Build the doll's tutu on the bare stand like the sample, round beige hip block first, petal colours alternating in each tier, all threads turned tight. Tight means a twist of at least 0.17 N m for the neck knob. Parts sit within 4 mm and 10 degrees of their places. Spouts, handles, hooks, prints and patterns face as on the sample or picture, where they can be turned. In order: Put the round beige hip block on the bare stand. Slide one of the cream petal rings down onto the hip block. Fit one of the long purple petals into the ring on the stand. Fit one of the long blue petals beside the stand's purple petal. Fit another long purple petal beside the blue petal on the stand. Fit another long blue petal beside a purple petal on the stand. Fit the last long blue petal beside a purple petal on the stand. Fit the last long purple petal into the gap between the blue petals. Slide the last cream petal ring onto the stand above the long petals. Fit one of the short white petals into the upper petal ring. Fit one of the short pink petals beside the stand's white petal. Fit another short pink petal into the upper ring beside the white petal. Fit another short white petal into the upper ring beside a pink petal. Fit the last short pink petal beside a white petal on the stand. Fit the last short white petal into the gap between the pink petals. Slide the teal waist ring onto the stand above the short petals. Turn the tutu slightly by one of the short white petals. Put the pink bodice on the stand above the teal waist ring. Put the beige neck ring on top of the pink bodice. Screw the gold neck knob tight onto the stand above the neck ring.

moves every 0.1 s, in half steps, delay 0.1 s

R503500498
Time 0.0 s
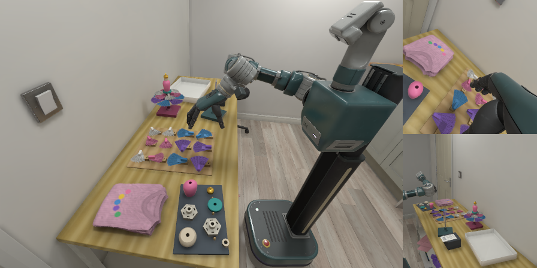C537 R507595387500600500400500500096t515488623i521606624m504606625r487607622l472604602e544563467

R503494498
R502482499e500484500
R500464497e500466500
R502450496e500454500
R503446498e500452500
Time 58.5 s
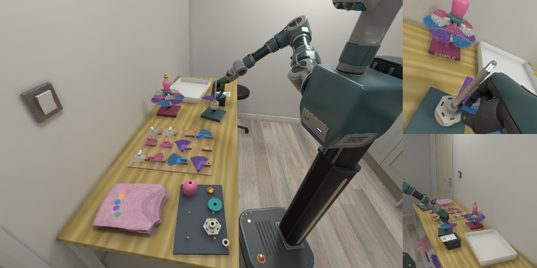C537 R530627517491599488416499555000t515536624i516559625m506544566r490543558l479541553e620529497

R501504494e497506502
R500504493e497506502
R499504496e495506503
R500508497e495506503
R502510499e498508504
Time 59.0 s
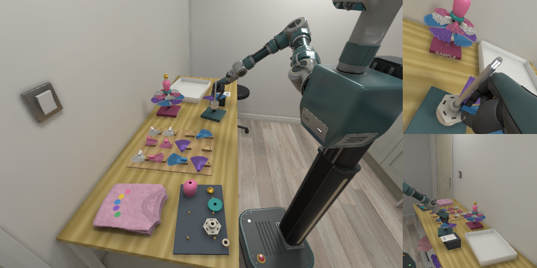C537 R530628517491599488416499555000t515536624i516559625m506544566r490543558l479541553e620530497

R500512497e493510505
R500510497e493508505
Re495506503
hold
Rt501505499i501495499
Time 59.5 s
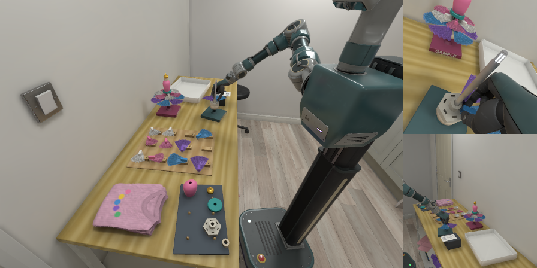C537 R530630517491599488416499555000t515536624i516559625m506544566r490543558l479541553e620532498

Rt501507498i501494498m500500499r500500499l500500499
Rt501505499i501495499
Rt500501500i500499500l500501500
Rt500499500i500501500m500500501r500500501l500500501
Rt500498500i500502500m500500501r500500501
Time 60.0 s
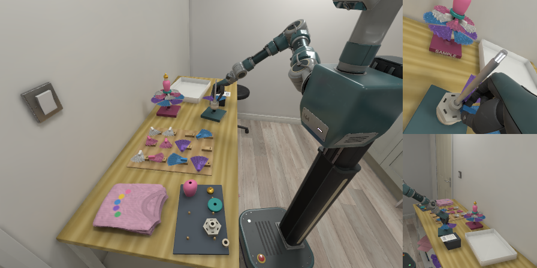C537 R530630517491599488416499555001t515536624i516559625m506544565r490542558l478541552e620532498

Rt500498500i500503500
hold
Ri499502500
hold
R499498496i499502500
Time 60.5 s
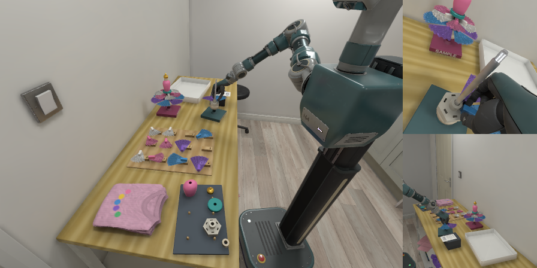C537 R530630517491599488416499555003t515534624i516561624m506544566r490542559l478541553e620532498

R500482497
R509468496
R545472488500498500500t500497500m500500502r500500502l500500502
R580488471500494500500i500500501m500498504r500498503l500500503
R586506438498488501500t500497500i500500501m500500503r500498504
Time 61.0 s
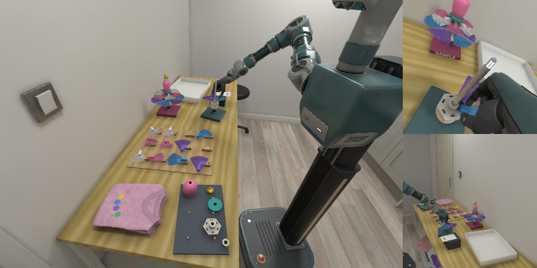C537 R536625516492599488416499554005t515533624i515563624m506544567r490542560l478541554e625525494

R567520404497484502500m500500502r500500502
R533524379497482502500i499500500m500500502r500500502l500500502
R504520370496480501500i500501500m500500502r500500502
R480516367497480500500m500500502r500500502
R467516369497480500500m500500502r500500502l501500501
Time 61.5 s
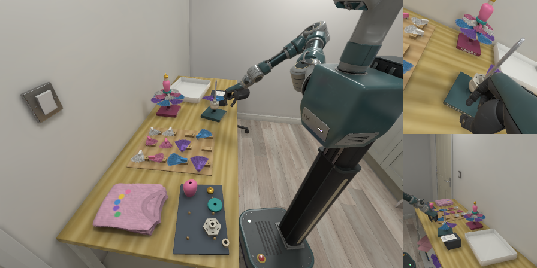C537 R547629492491598485410499543007t515531624i515563625m506543570r490541563l478541557e640534491

R453514374496480501500m500500502r500500502
R444512381494480499500i500499500m500500502l501499501
R426510393494480499500m500500502r500499501
R409508405497480500500m500500502
R394506418497480500500l500499501
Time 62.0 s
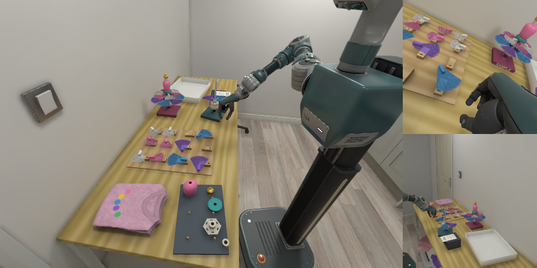C537 R534633461494598480403500526007t515531624i516564626m507543573r490541566l479540559e626549500

R387506425496480501500
R386506428496480501500
R387504430496482501500
R387504430496482501500
R389504431497482502500e375522468
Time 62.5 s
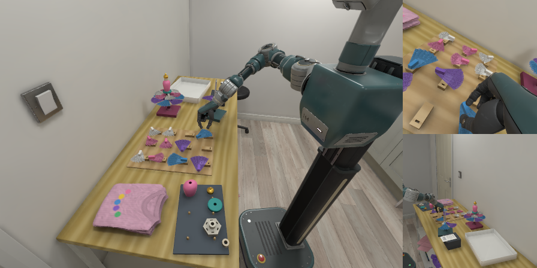C537 R506635442499597476400501509007t515531624i516563626m507543574r490540566l478539560e589559503

R393508431498484501500
R403510438498488501500
R432518455
R463520475
R489514491
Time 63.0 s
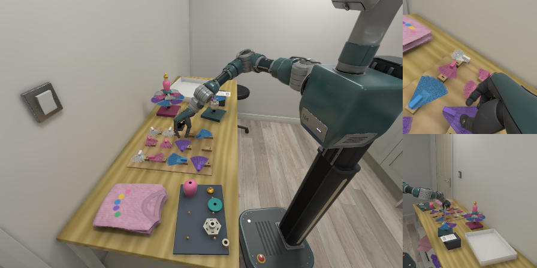C537 R480638426503596474400502496007t515531624i516563626m507543574r490540566l478539560e561564493

hold
hold
hold
R508512490t500499500i499501500
R512526479500500503500
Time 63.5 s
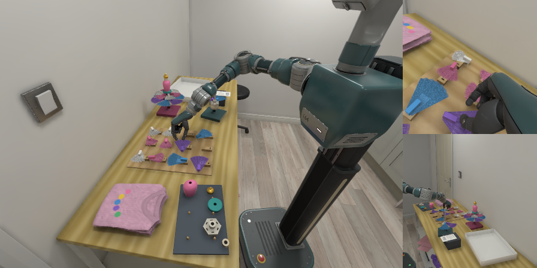C537 R478640425502596474400501497007t515531624i516563626m507543574r490540566l478539560e559566491

R515532472i500501500
R514530475
R509528481
R505524489
R502520496
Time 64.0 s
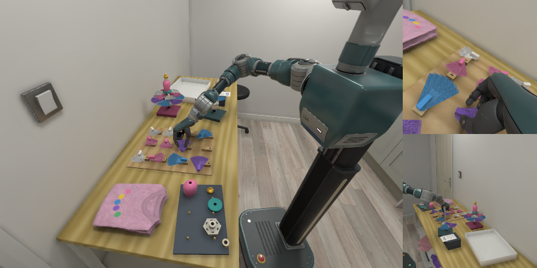C537 R480647420501596474400500496009t515530624i515564626m507543574r490540566l478539560e557570490

R503516498
R503510498
hold
hold
Rt500502500i500497500
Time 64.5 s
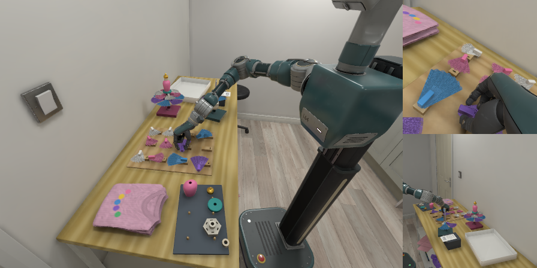C537 R480651419501596474400500496009t515530624i516564626m507543574r490540566l478539560e557571489

Rt500504500i500495500
Ri500495500
Rt500504500i500494500
Rt500501500i500497499
Rt500505498i501493497m500500499r500500499l501500499
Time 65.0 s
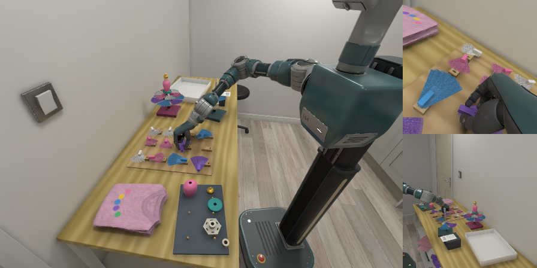C537 R480651419501596474400500496005t515532625i515560626m507543574r490540566l478539560e557571489

Rt501510497i502489496m500500497r500500497l501500497
Rt501513496i502487495
R502496499i502488496m500500497r500500497
R502480499m500500497r500500497l501501497
R502462499m500500497
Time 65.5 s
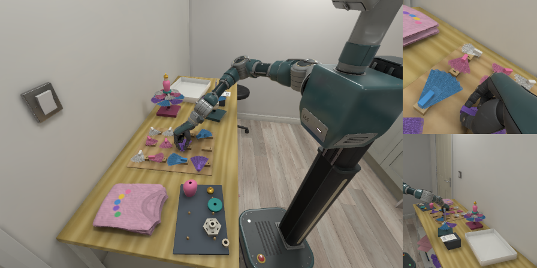C537 R480650419501596474400500496001t516534624i516557625m507543571r490540563l479539557e557571489

R503450498t500507498i501493498m500500497r500500497
R503452498t500503499i500497499m500500497r500500497l500500498e505474507
R502468499m500500497r500501498l500501498
hold
Rt500504499m500501499r500502499l500501500
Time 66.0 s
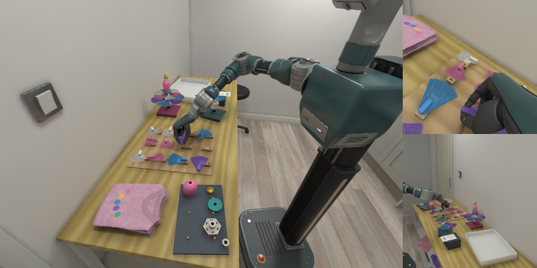C537 R480641419501596474400500497001t515534624i516557625m507544566r490540559l479540553e558566490

hold
hold
Re493486497
Re490476497
Re485468493
Re485464493
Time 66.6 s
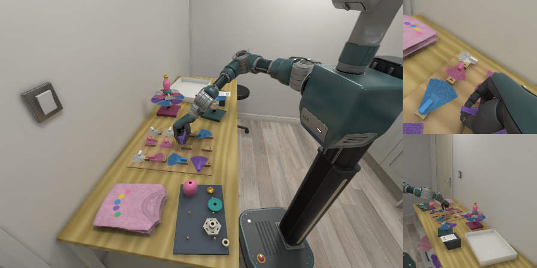C537 R480641419501596473400500496001t515534624i516557625m507545566r490542558l479541553e557564490

Re484464491
hold
R503500498
hold
hold
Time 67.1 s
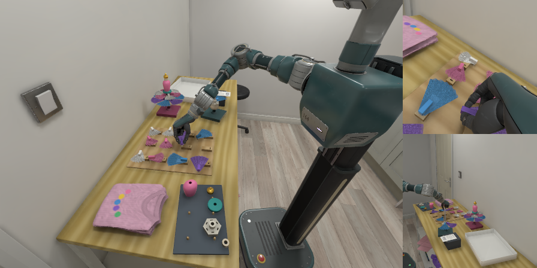C537 R480641419501596473400500497001t515534624i516557625m507545566r490542558l479541553e554558489

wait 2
R511496512
R522492528
R539486556
R552480578
R564476595
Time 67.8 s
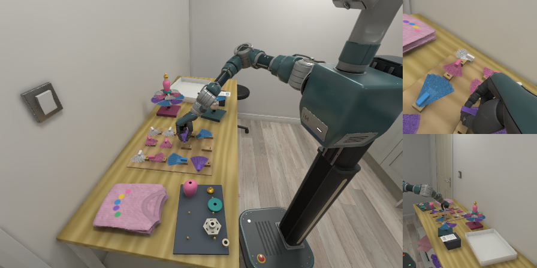C537 R486639428501596473400500497001t515534624i516557625m507545566r490542558l479541553e566557496

R567478600
R568478601501500502500t501504499i501495498
R567476600501502502500t501506499i501494498
R565476596500512500500t501504499i501496499
R562478589500526500500i501495499
